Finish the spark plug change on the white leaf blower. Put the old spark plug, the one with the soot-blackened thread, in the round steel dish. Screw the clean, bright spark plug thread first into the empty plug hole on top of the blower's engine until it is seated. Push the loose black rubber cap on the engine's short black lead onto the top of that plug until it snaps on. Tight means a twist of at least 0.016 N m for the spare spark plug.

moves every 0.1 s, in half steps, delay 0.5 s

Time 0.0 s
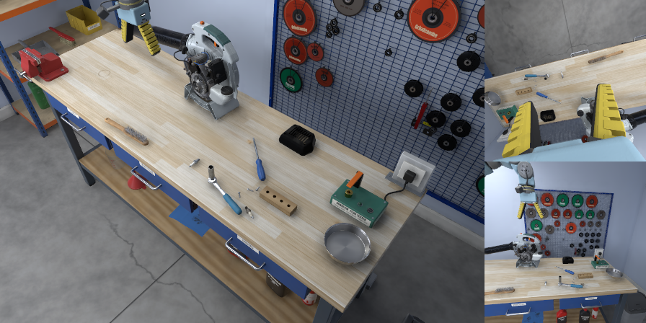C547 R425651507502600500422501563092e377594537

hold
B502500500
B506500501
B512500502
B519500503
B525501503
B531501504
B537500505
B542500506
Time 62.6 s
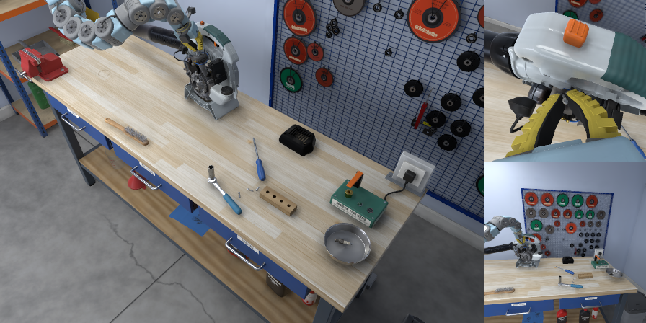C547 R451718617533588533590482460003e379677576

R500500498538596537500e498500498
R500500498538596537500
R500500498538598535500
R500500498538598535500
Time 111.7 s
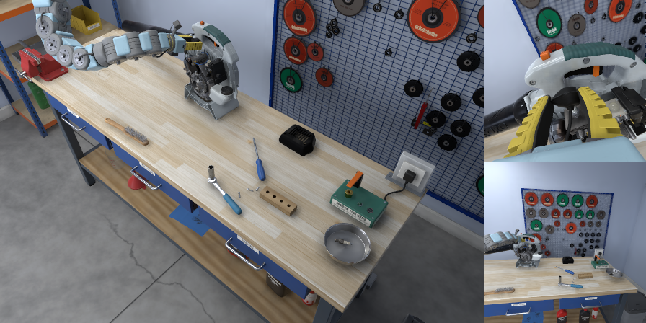C547 R449712618566539564570499428045e351703573

R498508498
R499510496
R500510498
R500510500
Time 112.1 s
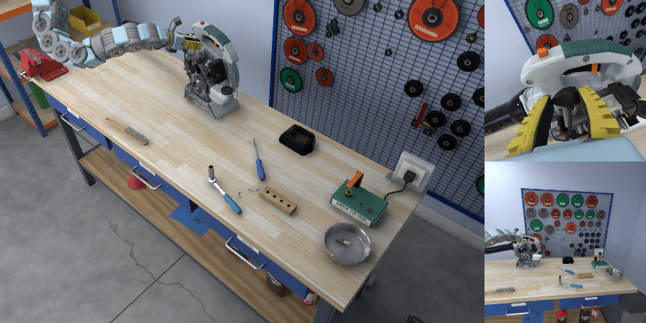C547 R449713618568547556566496425045e351698571

R504508502496500503500
R505506505493500507500
R505504505488500513500
R503504504482500518500
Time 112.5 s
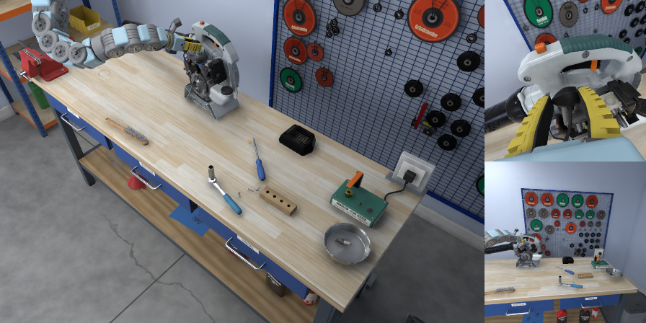C547 R449715618568546557566496425045e350699571

R502506502482500518500
R500506500486500514500
R500510498493500509500
R498512498
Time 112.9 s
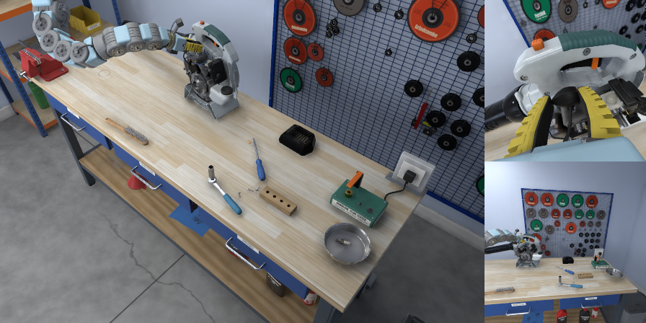C547 R449716618565553554566495425046e353696571

R498510498498500502500
hold
hold
R498510498502500500500
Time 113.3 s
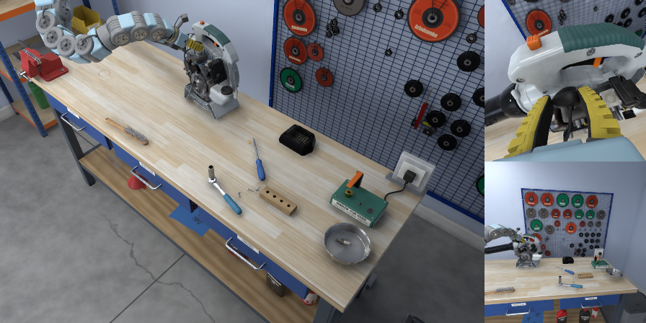C547 R450716619559565548566495425045e359690571

R498514498
R499518496502500500500
R497518496504500502500
R497516496
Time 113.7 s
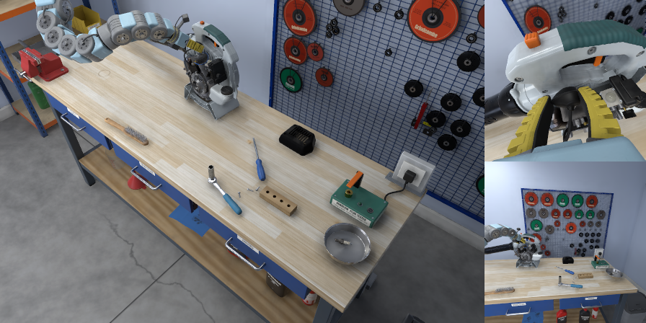C547 R450717619559565547566494426045e359690571

hold
R498510498496502501500e500492498
R498504500494502501516
R498502500496500503500
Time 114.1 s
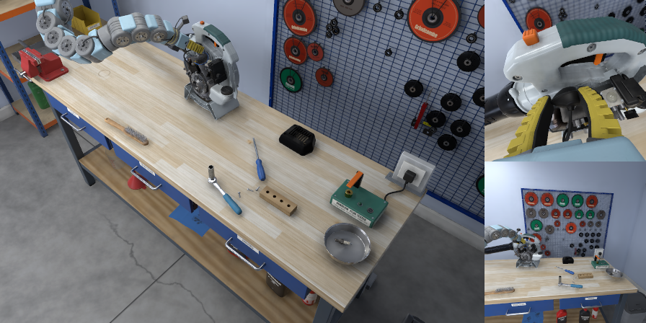C547 R450718619559564550567496426046e358692571

R500496500
R501484496495498507500
R501474492490498513500
R503464490488496519500
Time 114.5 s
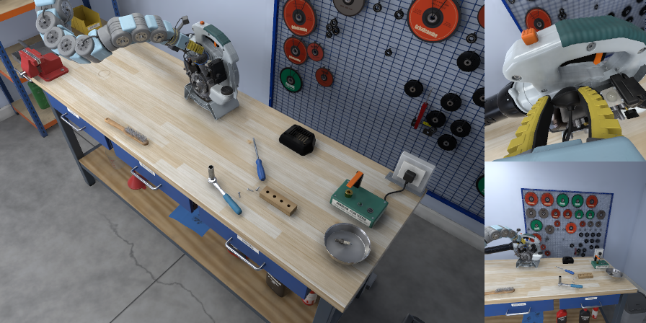C547 R450718619560565548566494425050e358691571

R501462490487496521460
R503470492490496519460
R502482496490496517460
R502494502492498513460
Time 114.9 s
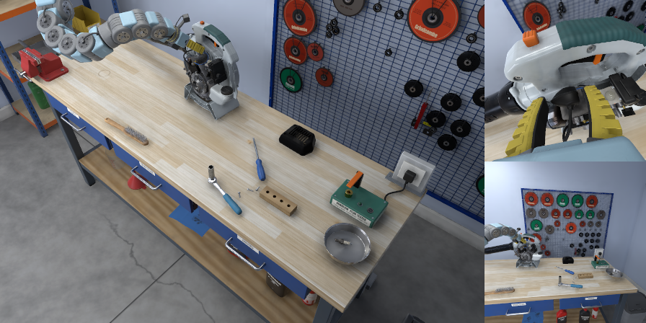C547 R450714617554572545567495426063e362687570

R503502504495500509469
R504504502495498507500
R502504502495498505500
R502504502496500503500
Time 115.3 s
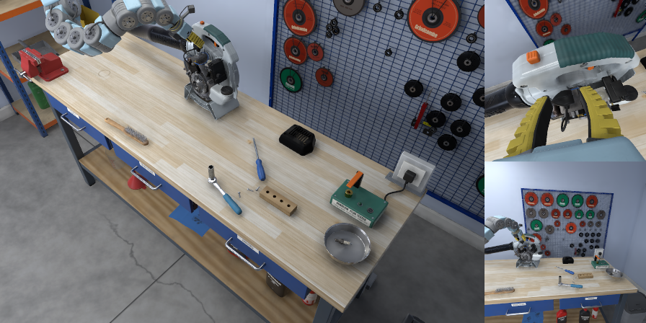C547 R450709616544580541570498428031e372678570

R500502502498500502500
R500500500
hold
hold
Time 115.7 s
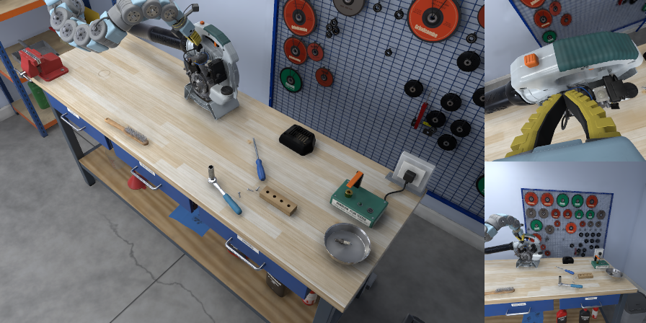C547 R451710616539584538570500429000e376676572

R500508500
R500514502
R500514502
R500512502
R498516502
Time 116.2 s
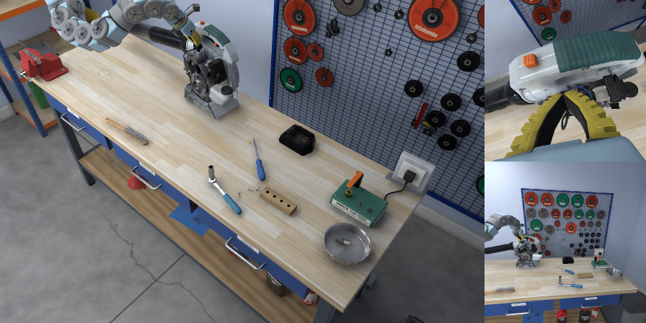C547 R451710617538585537570500429000e377676573

R498520502500500502500
R498522502
R498524502
R498524504
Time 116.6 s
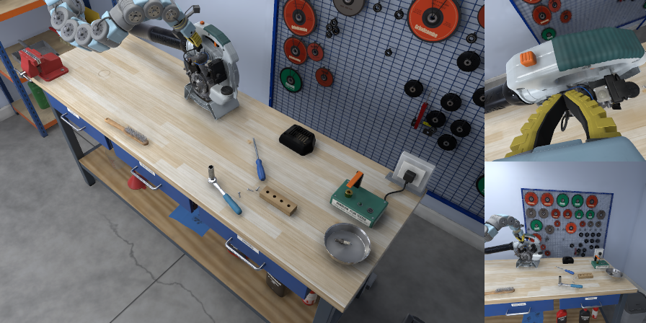C547 R451711617538585537570500429000e376677573

R498524504
hold
R498522504
R498522504
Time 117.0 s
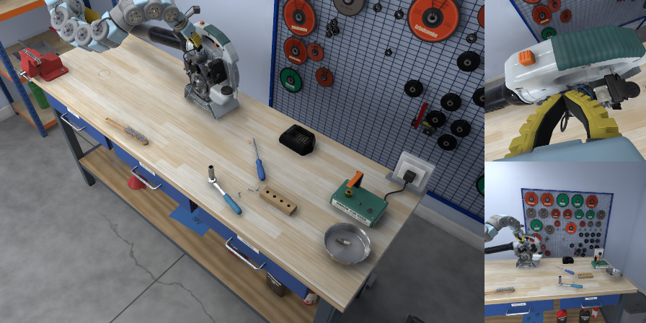C547 R451712617538585537570500429000e376678573

R498524504
hold
R498524504
hold
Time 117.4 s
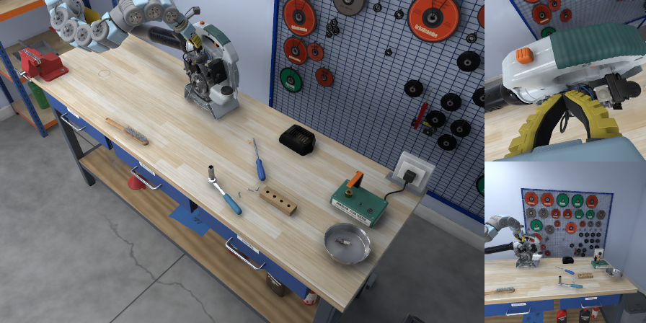C547 R451713617538585537570500429000e376678573

hold
hold
hold
hold
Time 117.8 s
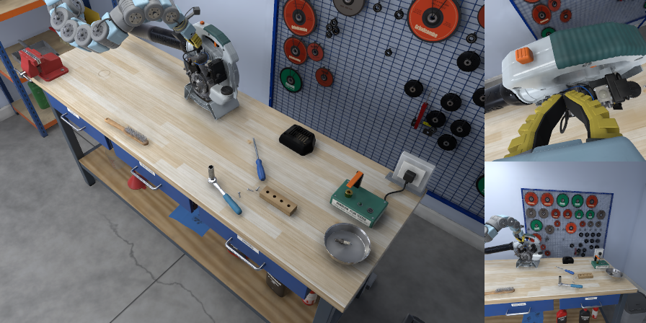C547 R451713617538585537570500429000e376678573

R498510504500500500540e498498500
R500496502502500500540e501492496
R501494506504500497540
R501494508507500493537
R495500507509500491500
R499502508511500489500
R499508508511500489500
R501516508509500491500
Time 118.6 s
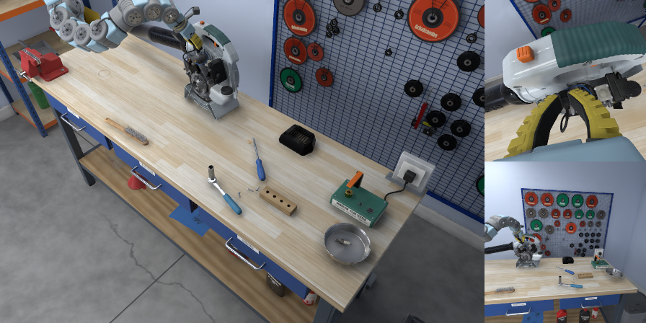C547 R451712617539584538570500429037e375678573

R503520504509500491500
R503522504509500491500
R502518502507500493500
R504508502505502495500
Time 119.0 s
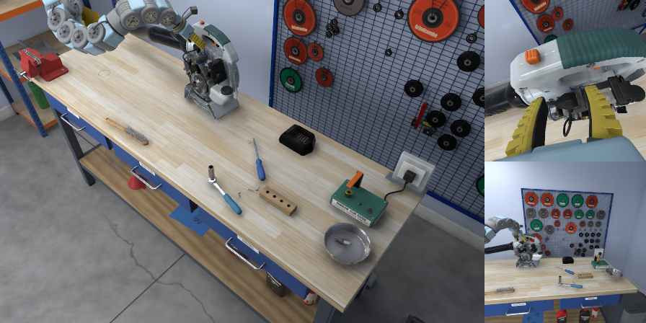C547 R451712619544578544570500429064e371682572

R502504502
R500504502500500498500
hold
hold
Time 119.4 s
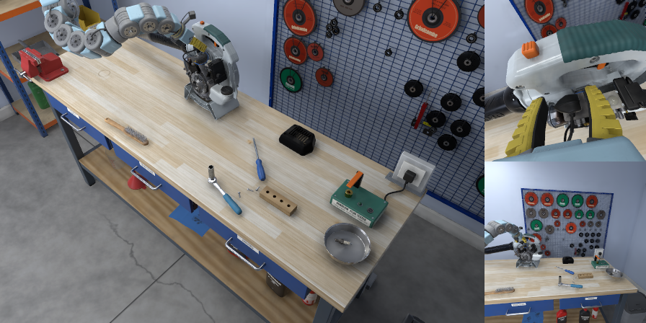C547 R451717620548573549570501429064e367687572

R498502500500500500466
hold
hold
hold
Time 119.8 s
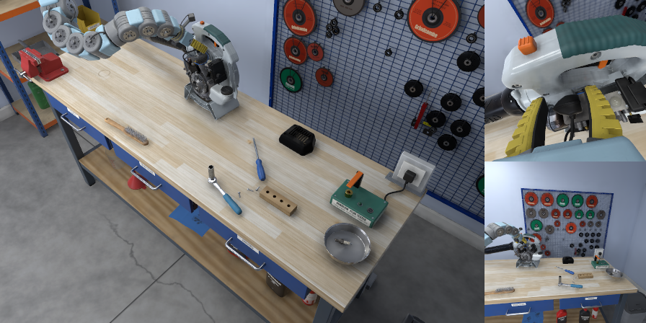C547 R452718620550571550570500429064e366688572

R500500500
R500498500
R500496500
hold
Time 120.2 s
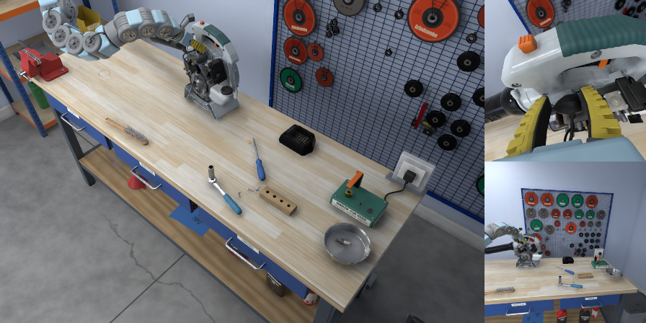C547 R451718620551571549570500429045e366689572

hold
hold
R500496500500500500520
hold
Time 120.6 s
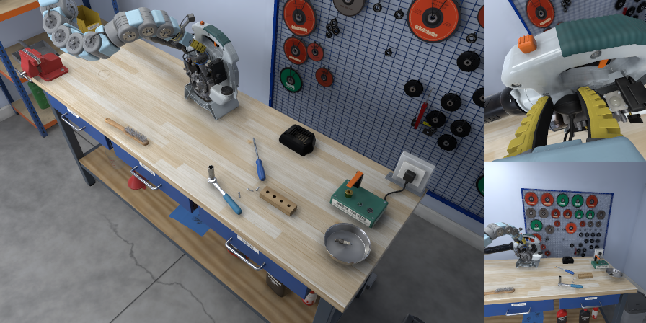C547 R451718620550571549570500429045e366688572

R497496496
R489492491
R478476479
R468462468500500500515e474476464
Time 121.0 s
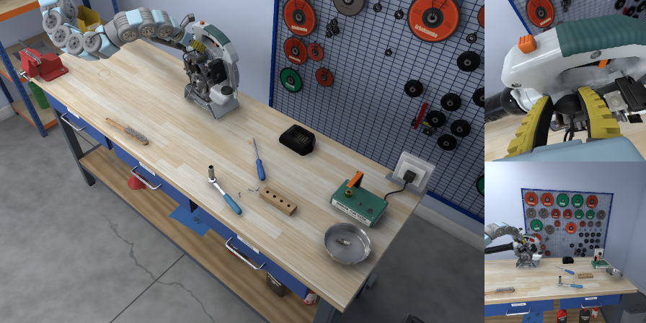C547 R451717620550571550570500429049e366688572

R459456455502500498500e463476457
R454458450e455482456
R454462452504498499500e455488460
R457470456504498499500
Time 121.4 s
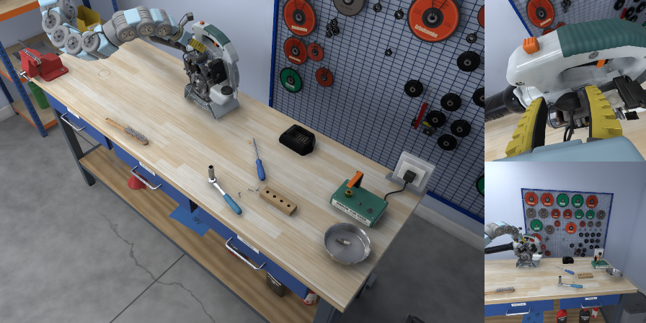C547 R449714618550571549570500429065e364687570

R470478466
R482486480
R493492489
R497496496502500498500
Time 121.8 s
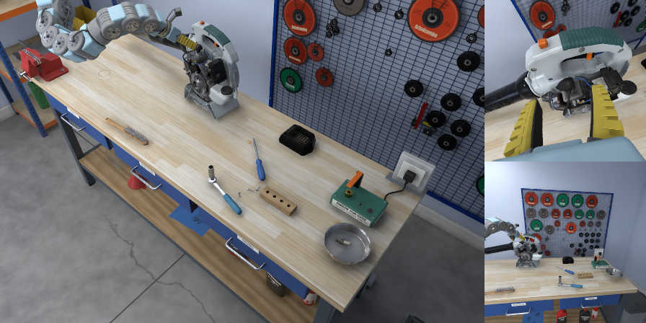C547 R439705608551569550570500429081e355682561

hold
hold
hold
hold
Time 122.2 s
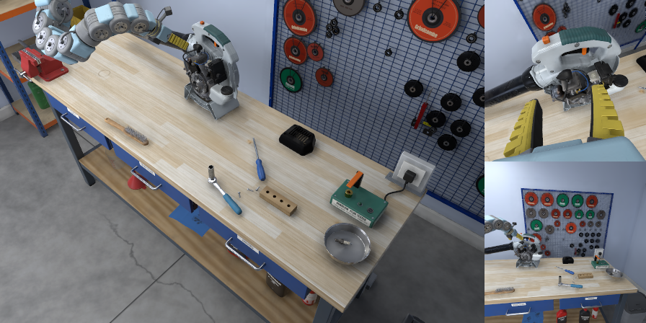C547 R434702603551569551570500429081e350682557

hold
hold
hold
hold
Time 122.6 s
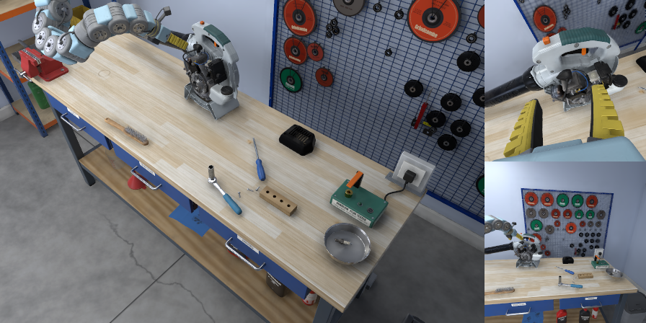C547 R434702603552568552570500429081e350682557

hold
hold
hold
hold
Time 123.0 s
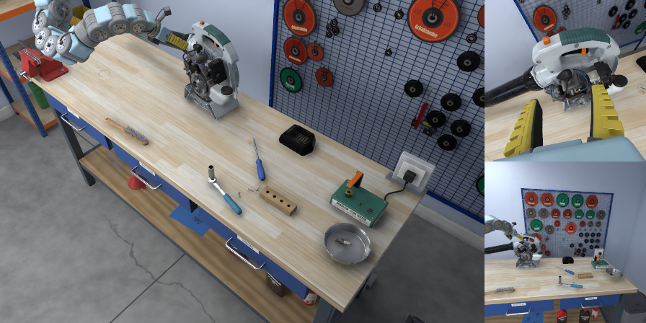C547 R434702603552568552570500429081e350682557

hold
hold
hold
hold
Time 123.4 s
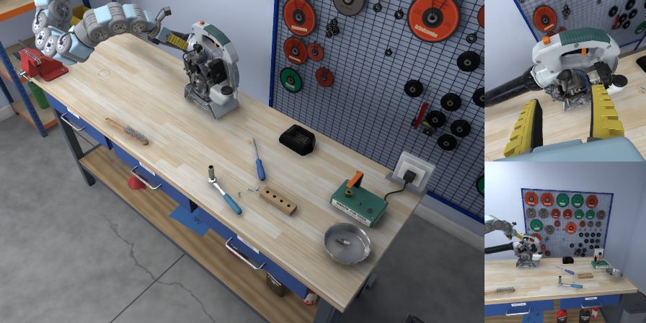C547 R434702603552568552570500429081e350682557

done
